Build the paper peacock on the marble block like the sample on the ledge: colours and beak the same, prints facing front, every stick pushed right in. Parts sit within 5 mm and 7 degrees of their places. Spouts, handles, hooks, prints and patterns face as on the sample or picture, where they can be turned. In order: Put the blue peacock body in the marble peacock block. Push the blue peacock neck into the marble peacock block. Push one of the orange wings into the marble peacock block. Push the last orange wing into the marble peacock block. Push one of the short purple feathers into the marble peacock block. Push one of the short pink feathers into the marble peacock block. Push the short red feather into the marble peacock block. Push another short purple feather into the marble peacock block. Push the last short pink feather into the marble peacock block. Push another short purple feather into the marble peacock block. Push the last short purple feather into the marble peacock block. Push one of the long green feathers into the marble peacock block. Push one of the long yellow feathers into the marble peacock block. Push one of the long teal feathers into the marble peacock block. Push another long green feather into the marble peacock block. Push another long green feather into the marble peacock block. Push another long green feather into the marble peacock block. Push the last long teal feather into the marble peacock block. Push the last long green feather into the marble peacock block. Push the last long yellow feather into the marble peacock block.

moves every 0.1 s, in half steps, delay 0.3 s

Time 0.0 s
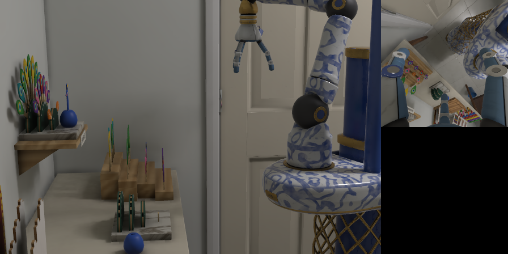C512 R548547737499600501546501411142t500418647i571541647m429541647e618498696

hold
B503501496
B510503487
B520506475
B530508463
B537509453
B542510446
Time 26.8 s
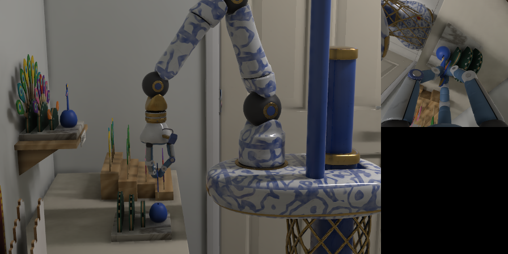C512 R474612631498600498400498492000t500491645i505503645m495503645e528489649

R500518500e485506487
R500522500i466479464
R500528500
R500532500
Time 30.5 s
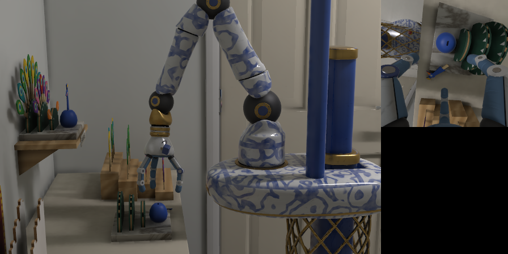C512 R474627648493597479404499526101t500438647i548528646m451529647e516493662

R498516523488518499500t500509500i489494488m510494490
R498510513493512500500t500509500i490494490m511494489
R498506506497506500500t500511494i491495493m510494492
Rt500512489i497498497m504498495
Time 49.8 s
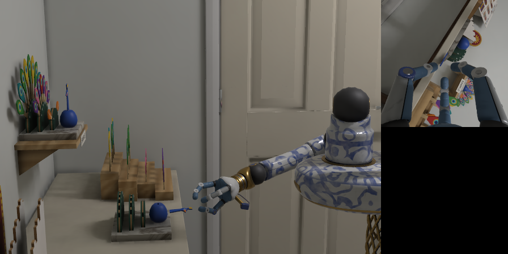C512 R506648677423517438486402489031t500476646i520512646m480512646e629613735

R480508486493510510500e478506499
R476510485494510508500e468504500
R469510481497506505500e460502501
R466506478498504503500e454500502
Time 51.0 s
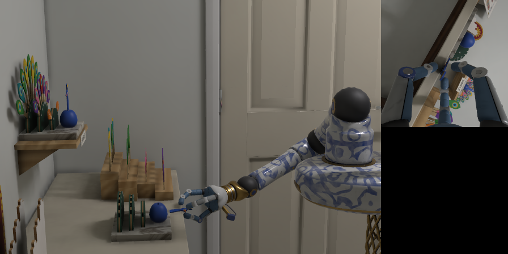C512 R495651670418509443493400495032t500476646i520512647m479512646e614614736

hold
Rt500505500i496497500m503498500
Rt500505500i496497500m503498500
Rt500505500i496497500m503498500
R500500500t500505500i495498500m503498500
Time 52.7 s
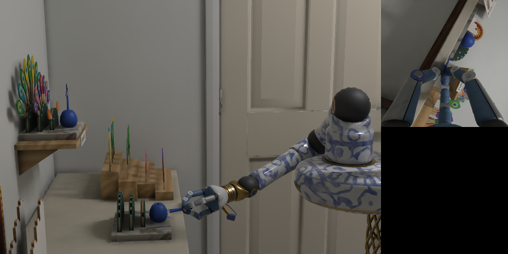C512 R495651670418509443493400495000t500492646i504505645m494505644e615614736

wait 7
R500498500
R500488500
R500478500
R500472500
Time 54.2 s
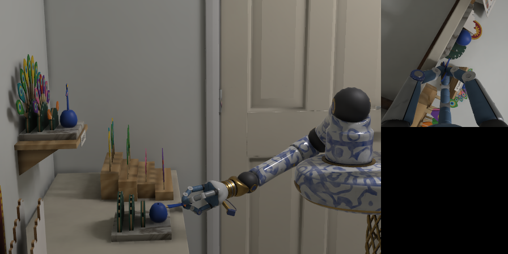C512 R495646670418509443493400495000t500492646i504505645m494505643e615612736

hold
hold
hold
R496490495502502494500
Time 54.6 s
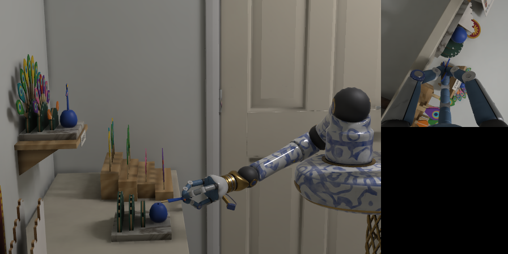C512 R495642670418509443493400495000t500492646i504505645m494505643e616610738

R495476489502502487500
R494462481503502478500
R491452474505504472500
R490442469506504470500e452430522
R491436464508504469500e437408524
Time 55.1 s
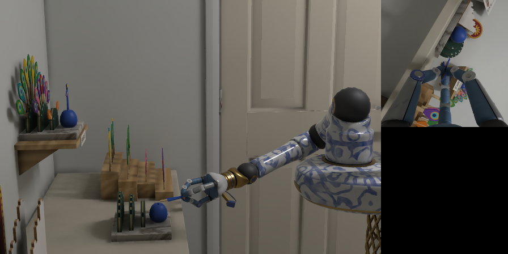C512 R494640669418513444488401494000t500492646i504505645m494505643e615608739

R490428459508504469500e425398516
R491422454505504469500
R490420451505504469500
R489422450506504467500t500525483i472481473m525484478
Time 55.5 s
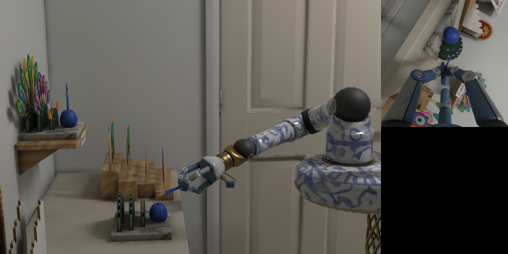C512 R492629663422533448466406491000t500492646i504505645m494505643e606594743

R486428451508504469500t500528480i469479468m528482473e425362461
R484434454506506470500t500530477i467478463m531480469e438382453
R485446460505506469500t500528479i469479467m529481472e447398447
R482456463505504469500t500529478i468479465m529481471e451420445
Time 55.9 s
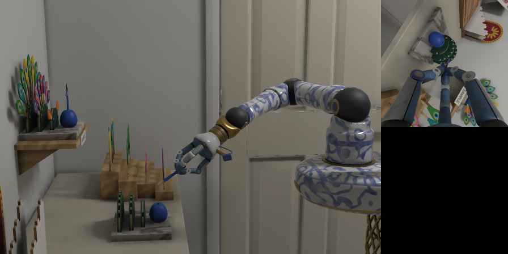C512 R491612652430553452445417489000t500492646i504505645m494505643e588565742

R480466466505504469500t500524483i473481473m525484478e451450448
R479474471506504467500t500522486i475483478m522485482
R480486476506504467500
R480492476505506469500
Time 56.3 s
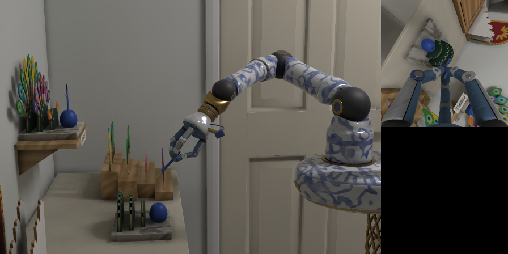C512 R487601643443570457427433488000t500492646i504505645m494505643e576543731

R478498479506506470500i475483477e446514452
R478504482508504469500t500522485
R476512485506504467500t500524484i474482475m524485480
R476514488506506470500t500522485i475483477m522485481
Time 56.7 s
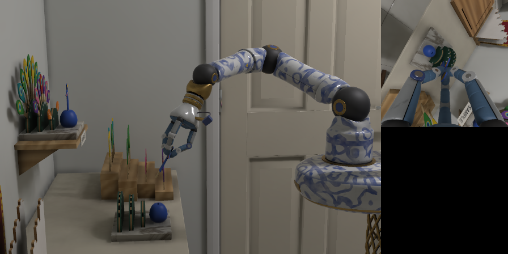C512 R484597637461583461412453488000t500492646i504505645m494505643e564539720

R476520488506506470500
R475524490506504470500
R477528491505504472500
R480530493506504475500
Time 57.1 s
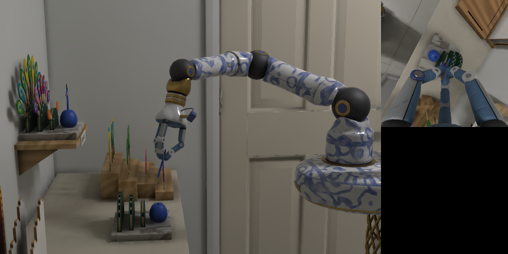C512 R479599634481592466403476490000t500492646i504505645m494505643e553543708

R488528496504504483500
R494526498504502491500
R497514500
hold
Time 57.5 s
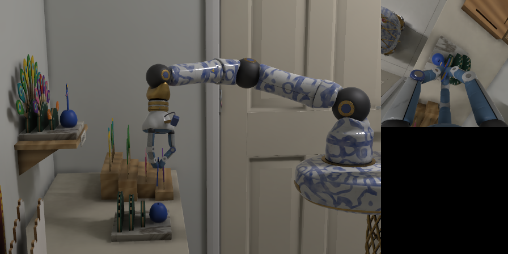C512 R475605632501595470400498492000t500492646i504505645m494505643e544549694

hold
hold
R502510501
R503520502499498502500
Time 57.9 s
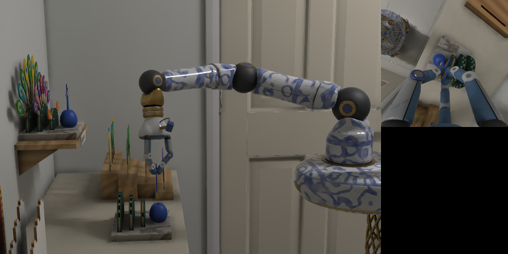C512 R474609632505596471400503493000t500492646i504505645m494505643e542551691

R503524502
R502522501
R500520500
R500520500
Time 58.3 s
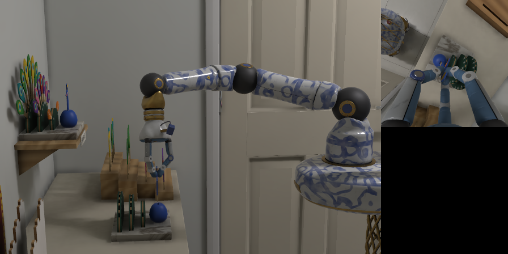C512 R475612632504596471400502492000t500492646i504505645m494505643e542552692

R500520500t500523484i474482475m524485480
R500522500t500526481i471480470m527483475
R500522500t500529478i468479465m530481471
R500520500t500530477i467478463m531480469
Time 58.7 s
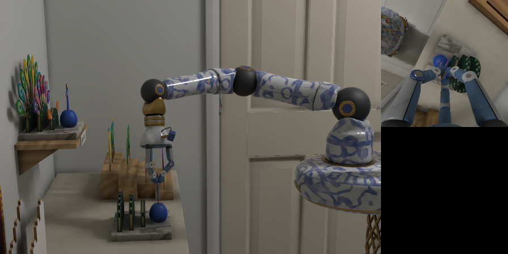C512 R475616632504596471400502492000t500492646i504505645m494505643e542554693

hold
hold
hold
R500506500t500516490i481487485m517489487
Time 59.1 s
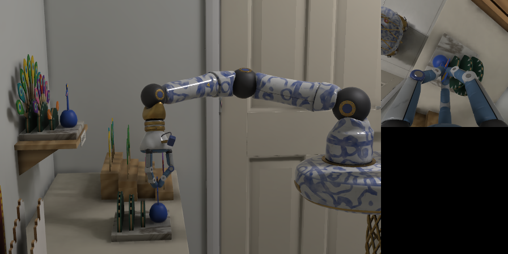C512 R475619632504596471400502492000t500493645i504505645m494505643e541556693

R500502500t500499500i499500500m501500500
Ri501500500m499500500
Rt500499500i501501500m499501500
Rt500499499i501501499m499500499
R500496503t500498499i501501499m499501499
R500478507t500490500i509504500m491504501
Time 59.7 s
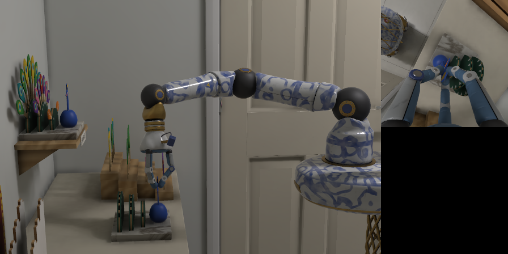C512 R475619632504596471400502492003t500490646i506506646m492507644e541556693

R498458513t500484500i514506500m486506502
R501444520t500487501i514505501
R508436530t500493501m493503502
R528436547503500500500m497501501
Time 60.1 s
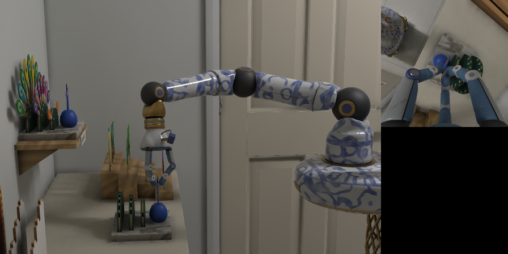C512 R475616633504596471400502492013t500485646i510508645m488509644e542555693

R548442564506500499500
R565456571510500500500
R577470572512500501500
R586484569514498500500
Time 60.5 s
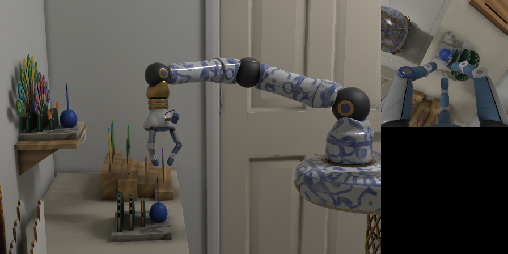C512 R479603642504596472400501492034t500474647i521512646m478513646e546548698

R589492568514498500500
R590498566514500500500
R590500566516500499500
R590500566516500499500
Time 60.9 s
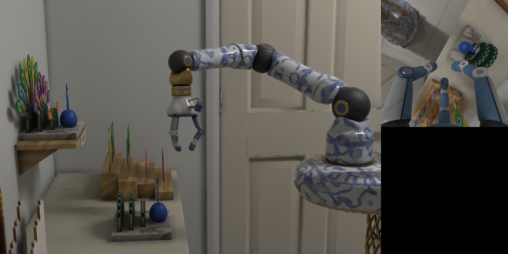C512 R496597657502598482400500492034t500474647i521513646m478513646e559538713

R589500568513500499500
R586498569513500499500
R577496564510498500500e582488533
R559496549508498499500e563496525
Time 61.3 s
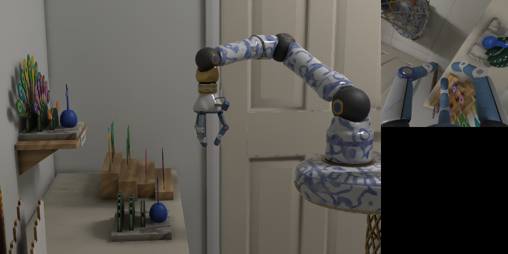C512 R515597672500600492400500492034t500474647i521513646m478513646e577530725

R537496534
R518498516
R505500503501500498500
R500500500
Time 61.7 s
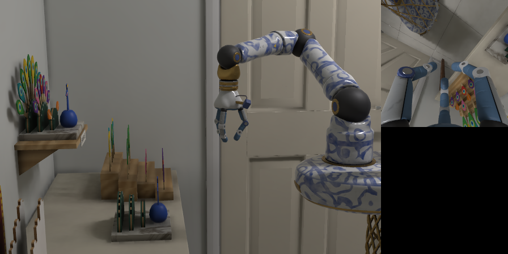C512 R530596684499600499400499492034t500474647i521513646m478513646e594527732

hold
hold
R500500500500502500500
R497502500502506501500
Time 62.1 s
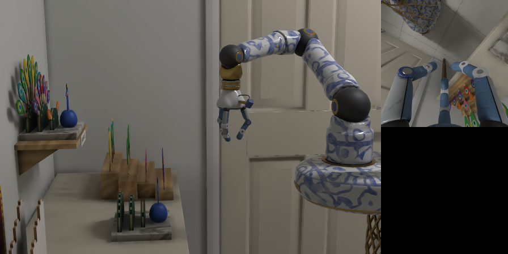C512 R531596685500600500400500492034t500474647i521513646m478513646e597526732

R497506500500514503500
R494508501500520503500
R493508503502526504500e503480490
R490510503503532507500e503474485
R490514503503540507500e504474483
